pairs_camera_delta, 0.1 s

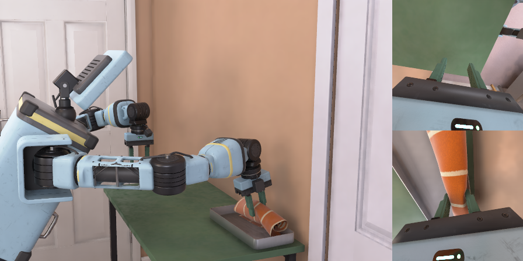R 198 256 1571, 20 95 25, 88 -29 38, 34. L -230 128 1980, 0 99 17, -94 6 -33, 50. Base. Camera 579, 0 -99 -17

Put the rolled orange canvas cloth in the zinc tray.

R: position x=-15 y=+15 z=-5 rotation rx=-1.8 ry=-0.7 rz=+4.4 grip=-2 | L: position x=+0 y=+0 z=+0 | base forward=+0 left=+0 turn_left=+0.0
